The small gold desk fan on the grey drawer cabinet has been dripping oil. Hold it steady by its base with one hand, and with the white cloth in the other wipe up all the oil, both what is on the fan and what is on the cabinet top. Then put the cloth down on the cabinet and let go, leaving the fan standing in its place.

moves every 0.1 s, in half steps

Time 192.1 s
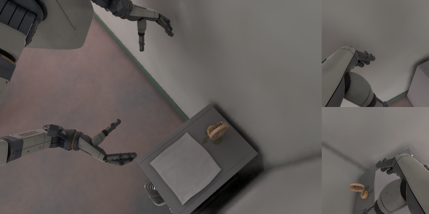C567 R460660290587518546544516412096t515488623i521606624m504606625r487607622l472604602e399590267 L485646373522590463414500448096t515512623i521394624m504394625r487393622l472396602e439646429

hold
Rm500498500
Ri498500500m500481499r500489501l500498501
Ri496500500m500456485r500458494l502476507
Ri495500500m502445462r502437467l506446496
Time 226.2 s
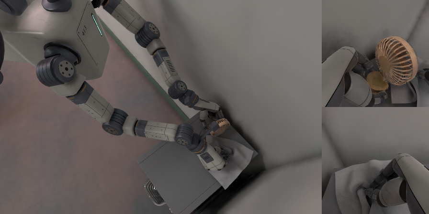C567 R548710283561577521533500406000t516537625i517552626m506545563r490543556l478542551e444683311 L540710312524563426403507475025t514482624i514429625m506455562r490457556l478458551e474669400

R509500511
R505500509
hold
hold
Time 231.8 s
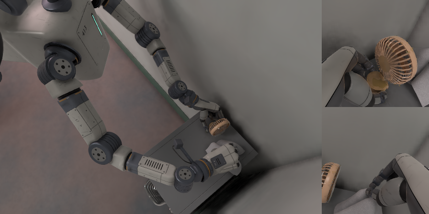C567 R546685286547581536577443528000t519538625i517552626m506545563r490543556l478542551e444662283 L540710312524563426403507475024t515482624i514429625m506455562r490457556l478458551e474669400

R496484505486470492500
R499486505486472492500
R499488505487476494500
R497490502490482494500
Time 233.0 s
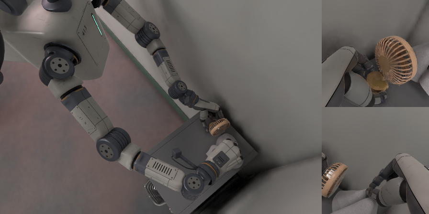C567 R545682288544582537563443552000t519538625i517551626m506545563r490543556l478542551e452656284 L540710312524563426403507475024t515482624i514429625m506455562r490457556l478458551e474669400

hold
hold
hold
R492502507500496500500
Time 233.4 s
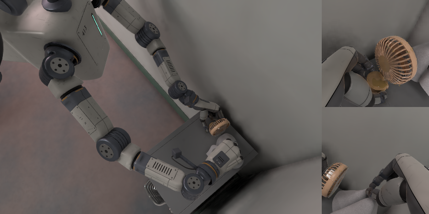C567 R545682288544582537563443552000t519538625i517551626m506545563r490543556l478542551e452656284 L540711312524563426403507475024t515482624i514429625m506455562r490457556l478458551e474669400

R484504516500494500500
R477506525500492500500
R476506530500492500500e471514489
R484506532500494500500
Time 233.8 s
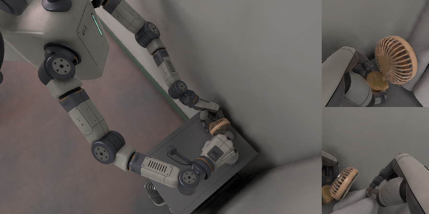C567 R541683294542582539560443556000t519538625i517551626m506545563r490543556l478542551e448659283 L540710312524563426403507475024t515482624i514429625m506455562r490457556l478458551e474668400

R495508535500496500500 Lt501476494
R509508536
R520506535500498500500
R529504530
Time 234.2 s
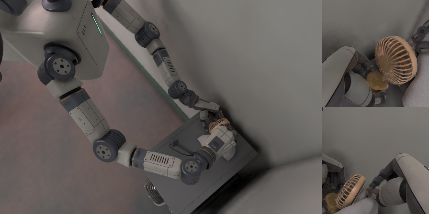C567 R543685301541582540559443557000t519538625i517551625m506545563r490543556l478542551e448661285 L540710312524563426403507475024t515482624i514429625m506455562r490457556l478458551e474668400

R534502522
R535502521
R535506521
R531514517498502501500
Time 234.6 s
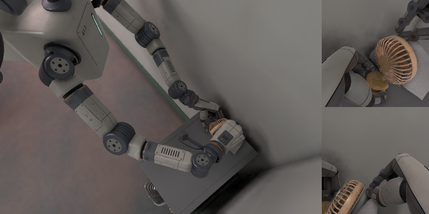C567 R551686306541582540559443557000t519538625i517551625m506545563r490543556l478542551e456659290 L540710312524563426403507475024t515482624i514429625m506455562r490457556l478458551e474668400

R521522509497502502500
R509528499497502502500
R496530493498502504500
R480520486
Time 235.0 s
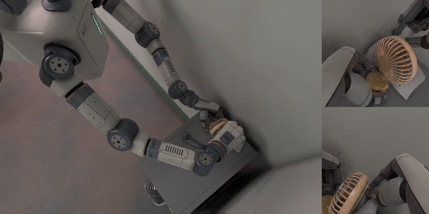C567 R552692306540584538561445557000t519538625i517551625m506545563r490543556l478542551e459658293 L540710312524563426403507475024t515482624i514429625m506455562r490457556l478458551e474668400

R470506480498502501500
R464500477
R462500478
R462502478
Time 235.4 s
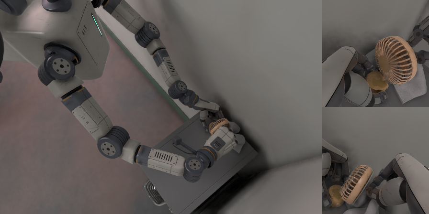C567 R544692301540584536562446557000t519538625i517551625m506545563r490543556l478542551e450662288 L540710312524563426403507475024t515482624i514429625m506455562r490457556l478458551e474668400

R467504480
R479516484496502505500
R494528490493504508500
R509530499493504508500
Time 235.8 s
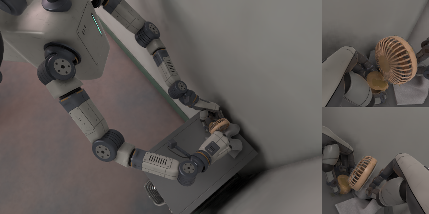C567 R540697297537587533565450557000t519538625i517551625m506545563r490543556l478542551e446663285 L540710312524563426403507475024t515482624i514429625m506455562r490457556l478458551e474668400

R521522509495502507500
R529512513496502505500
R534504519
R535500521
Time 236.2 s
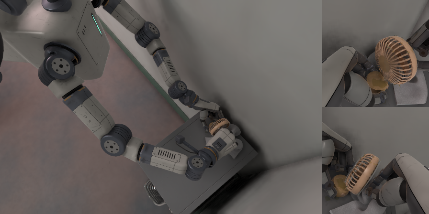C567 R547699301535588531567453558000t519538625i517551625m506545563r490543556l478542551e453662289 L540710312524563426403507475024t515482624i514429625m506455562r490457556l478458551e474668400

R533500520
R516510507
R494518494
R477512484
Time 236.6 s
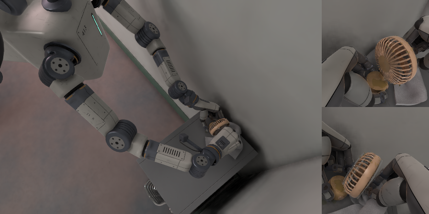C567 R549701302535588531567453558000t519538625i517551625m506545563r490543556l478542551e457661292 L540710312524563426403507475024t515482624i514429625m506455562r490457556l478458551e474668400

R467504480
R462500478e457510470
R463498480
R463492480502502499500
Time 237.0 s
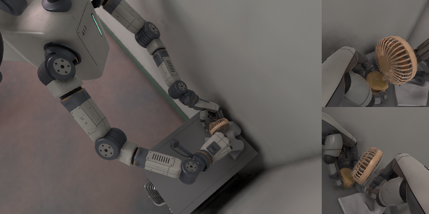C567 R541701297536588530567453557000t519538625i517551625m506545563r490543556l478542551e448663287 L540710312524563426403507475024t515482624i514429625m506455562r490457556l478458551e474669400

R466484481504502495500
R468480481506502494500
R469480483504504495500
R472480484504504495500
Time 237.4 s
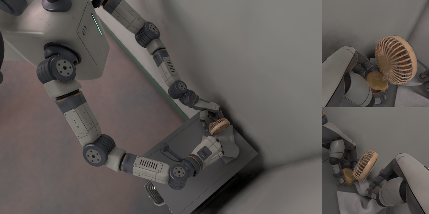C567 R534697294539586532567449554000t519538624i517551625m506545563r490543556l478542551e438665282 L540710312524563426403507475024t515482624i514429625m506455562r490457556l478458551e474669400

R475482485504504495500
R481488490502502496500
R486490492503502498500
R493496495
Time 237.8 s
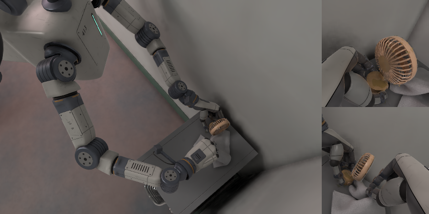C567 R530694291543584533567446551000t519538624i517551625m506545563r490543556l478542551e433665280 L540710312524563426403507475024t515482624i514429625m506455562r490457556l478458551e474669400

hold
R500500500
hold
hold
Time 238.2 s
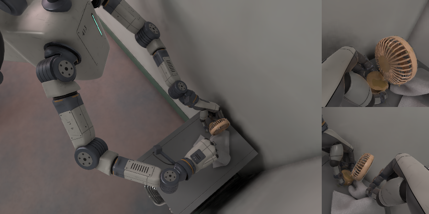C567 R530694291543584533567446551000t519538624i517551625m506545563r490543556l478542551e432665280 L540710312524563426403507475024t515482624i514429625m506455562r490457556l478458551e474669400

hold
hold
hold
hold
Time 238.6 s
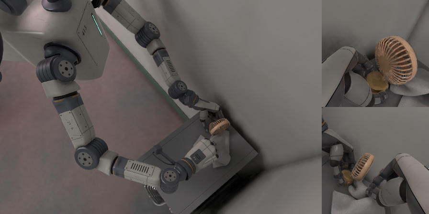C567 R530694291543584533567446551000t519538624i517551625m506545563r490543556l478542551e432665280 L540710312524563426403507475024t515482624i514429625m506455562r490457556l478458551e474669400

hold
hold
hold
hold
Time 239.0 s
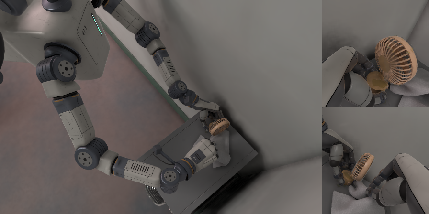C567 R530694291543584533567446551000t519538624i517551625m506545563r490543556l478542551e432665280 L540710312524563426403507475024t515482624i514429625m506455562r490457556l478458551e474669400

R498506508503500494500
R497514515509500488500
R497522523513500483500
R497522527514500480500
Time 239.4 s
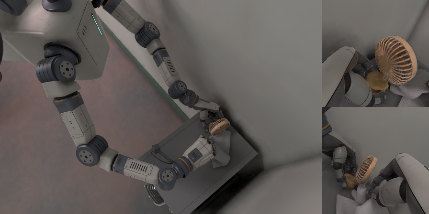C567 R530697295551577539561436547000t519538624i517552626m506545563r490543556l478542551e431669283 L540710312524563426403507475024t515482624i514429625m506455562r490457556l478458551e474669400

R499518531512500481500
R501508530510500485500
R500488521506500494500
R502470511499500503500
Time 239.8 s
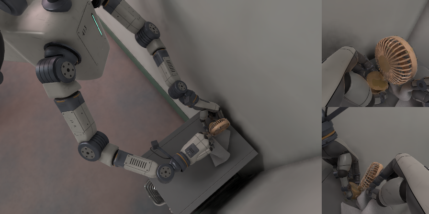C567 R530696300557570544555429543000t519538624i517552626m506545563r490543556l478542551e429674288 L540710312524563426403507475024t515482624i514429625m506455562r490457556l478458551e474669400

R505460509495500507500e494478474
R510462513493500508500e500472472
R515466514492500509500e509472476
R521468516489500513500e520470479
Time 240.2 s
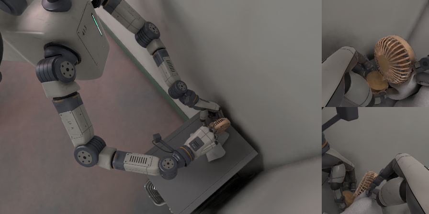C567 R532689302552575540560434546000t519538624i517552626m506545563r490543556l478542551e429669282 L540710312524563426403507475024t515481624i514429625m506455562r490457556l478458551e474668400

R524470518488500516500
R528474521488500516500
R531478521488500516500
R533480520488500516500 Lt499477495i504526493
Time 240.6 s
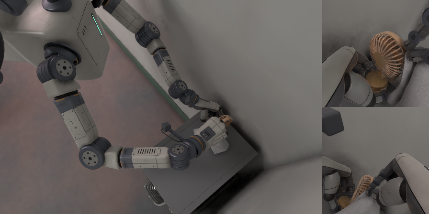C567 R538683307541586532568448552000t519538624i517552626m506545563r490543556l478542551e437662279 L540710312524563426404507475023t519480624i514428625m506455562r490457556l478458551e474668400

R534486519487500514500
R535494521486500515500
R536502523487500517500
R536508523488500516500 Lt496479495i505529492
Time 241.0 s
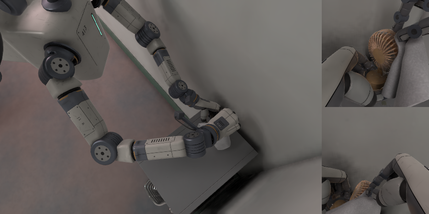C567 R545681311530593523573463557000t519538624i517551625m506545563r490543556l478542551e448656282 L540710312524563426404506474021t525476624i514425626m506455562r490457556l478458551e474668400

R535516521488500516500
R532524523489500513500
R514528529493500508500
R495528531
